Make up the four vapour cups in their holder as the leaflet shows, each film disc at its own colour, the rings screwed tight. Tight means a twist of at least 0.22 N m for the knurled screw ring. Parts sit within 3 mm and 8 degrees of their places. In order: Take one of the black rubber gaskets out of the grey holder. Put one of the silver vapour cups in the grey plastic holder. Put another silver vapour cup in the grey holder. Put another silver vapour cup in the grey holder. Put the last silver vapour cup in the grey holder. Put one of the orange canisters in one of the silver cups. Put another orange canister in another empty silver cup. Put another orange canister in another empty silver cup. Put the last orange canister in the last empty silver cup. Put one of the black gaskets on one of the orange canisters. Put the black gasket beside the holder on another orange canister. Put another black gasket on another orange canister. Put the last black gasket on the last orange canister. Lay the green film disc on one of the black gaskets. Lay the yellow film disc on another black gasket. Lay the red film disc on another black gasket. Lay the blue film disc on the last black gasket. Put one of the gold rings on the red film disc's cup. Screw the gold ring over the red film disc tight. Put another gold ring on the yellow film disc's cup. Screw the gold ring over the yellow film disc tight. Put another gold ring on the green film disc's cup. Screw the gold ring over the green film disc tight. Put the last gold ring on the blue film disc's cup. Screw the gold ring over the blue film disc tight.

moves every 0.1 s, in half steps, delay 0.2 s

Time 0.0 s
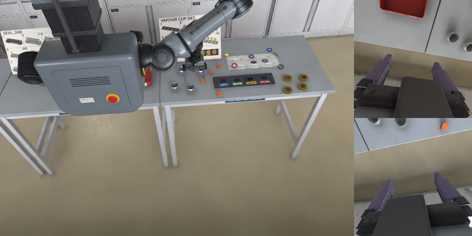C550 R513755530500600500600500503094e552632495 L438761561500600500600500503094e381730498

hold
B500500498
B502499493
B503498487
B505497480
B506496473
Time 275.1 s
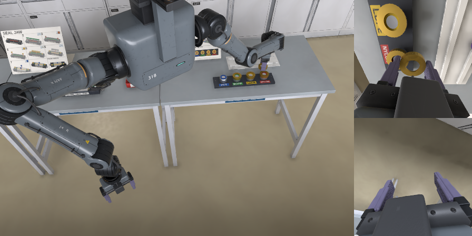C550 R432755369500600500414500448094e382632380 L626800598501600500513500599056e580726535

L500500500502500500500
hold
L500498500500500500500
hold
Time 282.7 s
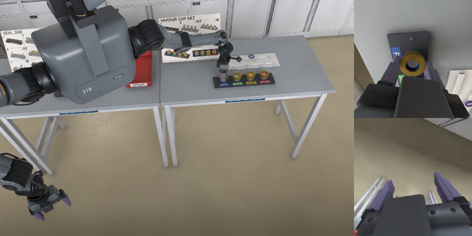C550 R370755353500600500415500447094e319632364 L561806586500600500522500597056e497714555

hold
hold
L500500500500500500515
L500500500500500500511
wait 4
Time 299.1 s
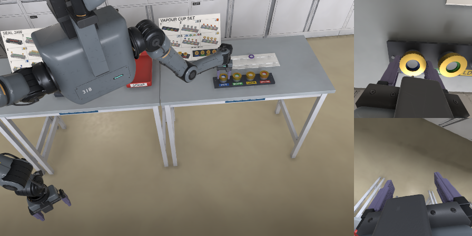C550 R370755353500600500415500447094e319632364 L562807586500600500598500480057e502734522

L502500502502606500500
L502500502500606500500
L502500502500604498500
L502500502500604498500
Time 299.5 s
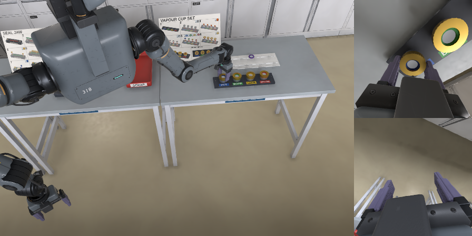C550 R370755353500600500415500447094e319632364 L562807586499600500554500416057e498735524

L502500502500604500500
L502500502500604500500
L502500502500604498500
L502500502500604498500
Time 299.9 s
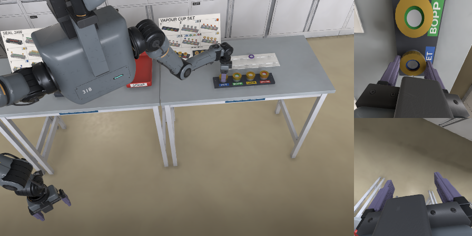C550 R370755353500600500415500447094e319632364 L562807586499600500477500403057e495734528

L502500500500604500500
L502500500500604500500
L502500500500604500500
L502500500500604498500
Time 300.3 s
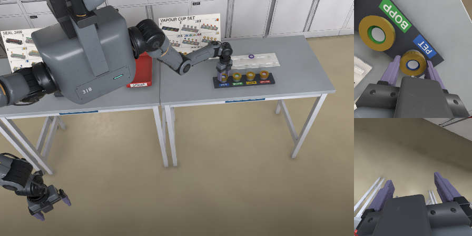C550 R370755353500600500415500447094e319632364 L562807586499600500414499449057e495731535

L502500500500604498500
L502500500500604500500
L502500500500602500500
L502500500500602500500e506472528
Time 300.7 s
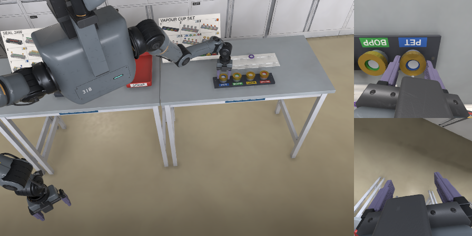C550 R370755353500600500415500447094e319632364 L562807586500600500403500526057e495725544

L500500500500594500500
L500500500500570500500
L500500500500544500500
L500500500500522500500
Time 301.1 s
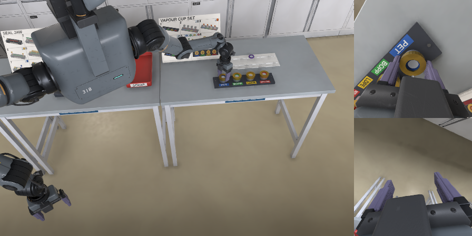C550 R370755353500600500415500447094e319632364 L562807586500600500444500583057e497719550

hold
hold
L500500500500526500500
L500500500500544500500
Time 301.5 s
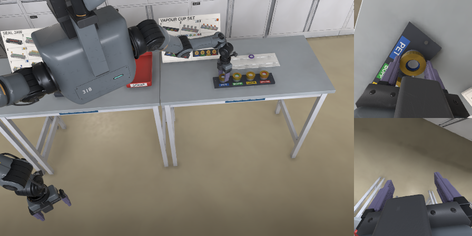C550 R370755353500600500415500447094e319632364 L562807586500600500455500589056e498717552

L500500500500540500500
L498500500500528500500
L498500500500516500500
hold
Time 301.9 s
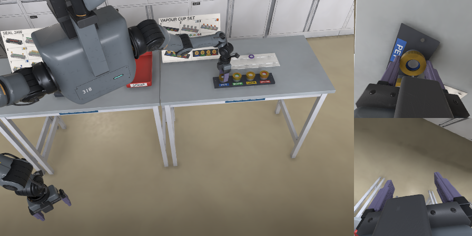C550 R370755353500600500415500447094e319632364 L562807586500600500475500597057e498716553

hold
L500500502500504500514
L500500502500504500511
hold
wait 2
